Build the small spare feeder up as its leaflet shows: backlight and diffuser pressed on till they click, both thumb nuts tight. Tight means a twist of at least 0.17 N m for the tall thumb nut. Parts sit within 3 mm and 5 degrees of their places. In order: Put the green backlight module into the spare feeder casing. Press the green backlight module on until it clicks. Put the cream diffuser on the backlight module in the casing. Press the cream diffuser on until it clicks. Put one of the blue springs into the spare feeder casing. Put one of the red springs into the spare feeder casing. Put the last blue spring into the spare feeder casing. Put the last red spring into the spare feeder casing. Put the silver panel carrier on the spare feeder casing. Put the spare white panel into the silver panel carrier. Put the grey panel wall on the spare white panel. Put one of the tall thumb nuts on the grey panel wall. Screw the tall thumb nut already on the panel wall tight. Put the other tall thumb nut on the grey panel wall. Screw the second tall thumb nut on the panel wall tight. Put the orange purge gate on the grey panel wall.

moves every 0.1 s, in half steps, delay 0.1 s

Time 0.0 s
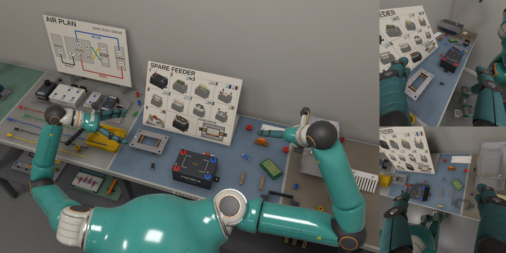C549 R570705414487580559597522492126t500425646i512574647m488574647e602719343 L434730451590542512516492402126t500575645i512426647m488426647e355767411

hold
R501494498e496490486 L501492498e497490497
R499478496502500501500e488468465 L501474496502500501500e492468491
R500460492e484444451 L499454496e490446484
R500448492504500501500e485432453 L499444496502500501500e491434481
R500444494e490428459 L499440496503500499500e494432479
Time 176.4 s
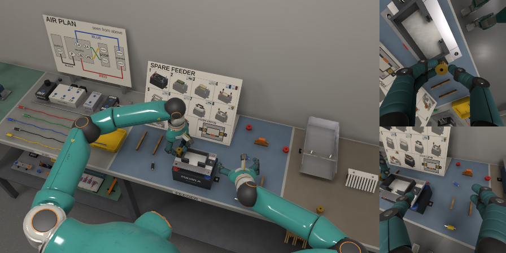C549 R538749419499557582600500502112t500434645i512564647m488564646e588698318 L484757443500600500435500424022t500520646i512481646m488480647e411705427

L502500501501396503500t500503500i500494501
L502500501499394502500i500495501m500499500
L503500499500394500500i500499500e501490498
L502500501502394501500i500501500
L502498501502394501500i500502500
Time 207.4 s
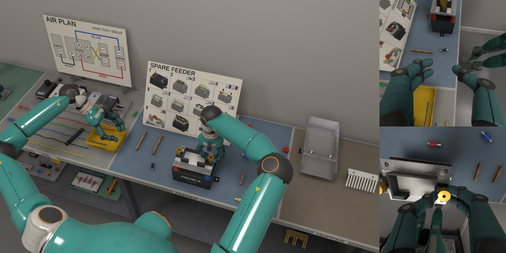C549 R514757433500600500594500465014t500485646i512516646m488516646e551682370 L424749458561578484475500403037t500527645i512473647m488474647e344711408

R501506503500606500500
R501506503500606500500
R501504503500606500500e485482502
R503504503500606500500
R503504503501606498500
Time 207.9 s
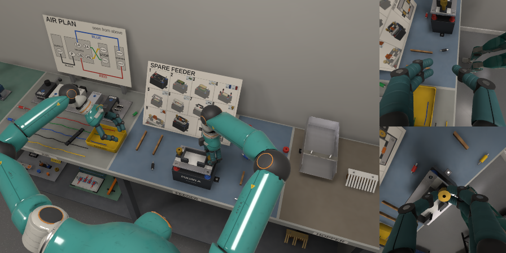C549 R515757433500600500532500405014t500485646i512516646m488516646e549679370 L424748458561578485475500403037t500527645i512473647m488474647e344711408

R504504501501606498500
R504504501500606500500e484480499
R504504501500606500500
R504504501501608498500
R504504499503608499500
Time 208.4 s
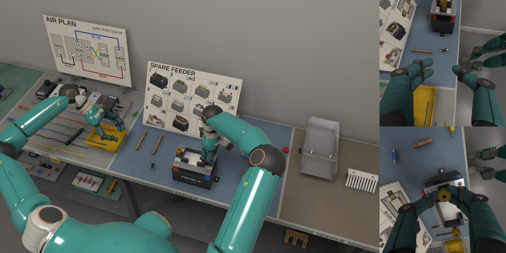C549 R515757433500600500440500420015t500485646i512516646m488517646e545674370 L424748458561578485475500403037t500527645i512473647m488474647e344711408

R504504499502606501500
R504504499500606500500
R504504499501608498500e470476501
R503504499501606498500
R503504499501602498500
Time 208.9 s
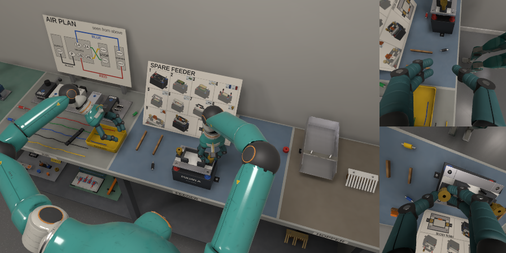C549 R515757432500600500401500516014t500485646i512516646m488517646e538667369 L424748458561578485475500403037t500527645i512473647m488474647e344711408

R503502499500582500500
R504502499500558500500
R504502501500532500500
hold
hold
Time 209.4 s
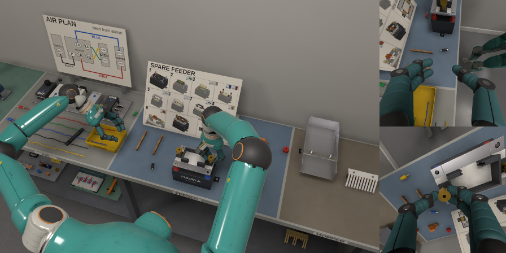C549 R515757432500600500424500565014t500485646i512516646m488517646e535664369 L424748458561578485475500403037t500527645i512473647m488474647e344711408

R504504501501496498500t500512494i500490496m500490496
R504504501501490498500t500504498i500497499m500496499
R504502501498472499500t500499500i500501500m500501500
R504502501498454499500t500498500i500502500m500502500
R503502503500426500500t500497500i500503500m500504500
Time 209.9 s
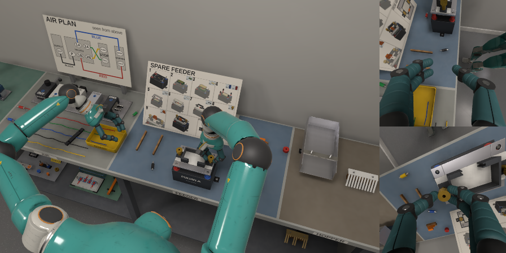C549 R515757432500600500416500554018t500483646i512518646m488517647e536665369 L424748458561578485475500403037t500527645i512473647m488474647e344711408

R501502503500404500500t500496500i500503500m500505500
R501500503498394499500t500494500i500504500
R499500502498392499500t500496500
R497500501500392500500i500501500m500503501
R497500501499392502500i500499500e516518501
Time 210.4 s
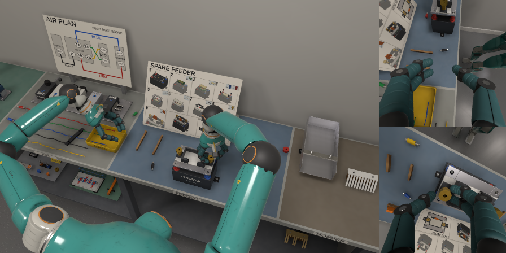C549 R516757433500600500405500467028t500477646i512523647m488522646e543671370 L424748458561578485475500403037t500527645i512473647m488474647e344711408

R497500501498392499500
R497500503500392500500m500501500
R497502501500392500500m500499500
R497500501500394500500
R496500499498394499500
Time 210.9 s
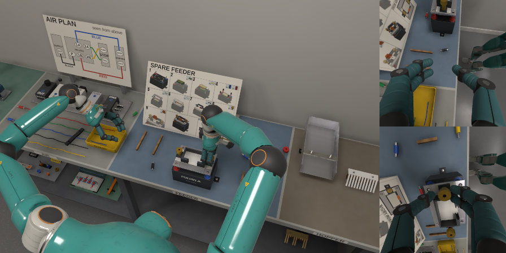C549 R515757433500600500477500403028t500477646i512522647m488523647e547677370 L424748459561578484475500403037t500527645i512473647m488474647e344711408

R498500499498394499500
R498500499499392502500e510514501
R498500499499392502500
R496498499500392500500
R499500497500392500500
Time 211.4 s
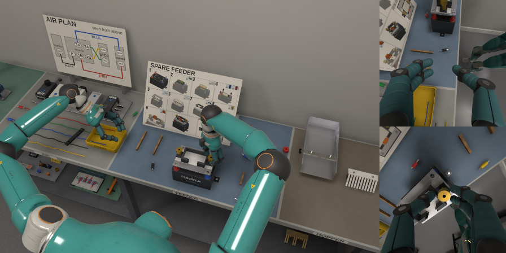C549 R515757433500600500561500421028t500477646i512522647m488522647e550680370 L424748459561578485475500403037t500527645i512473647m488474647e344711408

R499500497500392500500
R499502497498392499500
R499500497498392499500e506512502
R501500498499392502500
R501498498499394502500
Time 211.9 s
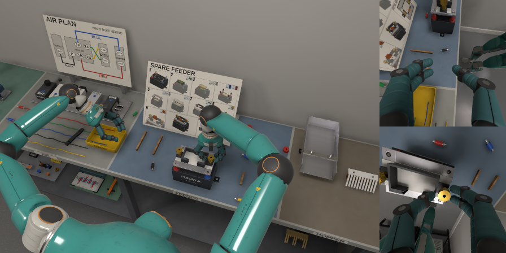C549 R514757433501600500600499509028t500477646i512522647m488522647e552685371 L424748459561578485475500403037t500527645i512473647m488474647e344711408

R503500499500392500500
R503502499500392500500e504510499
R501500498500394500500
R501500498498392499500
R503502499498396499500
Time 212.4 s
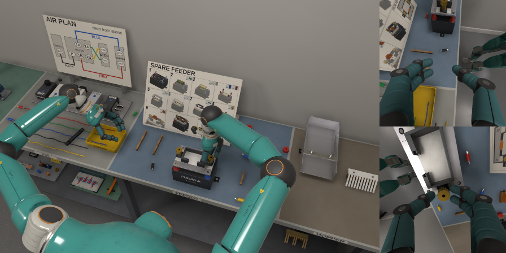C549 R515756432500600501546499589028t500477646i512522647m488522647e555688370 L424748459561578485475500403037t500527645i512473647m488474647e344711408

R502500501500418500500
R502498501500444500500
R500500500500470500500
hold
hold
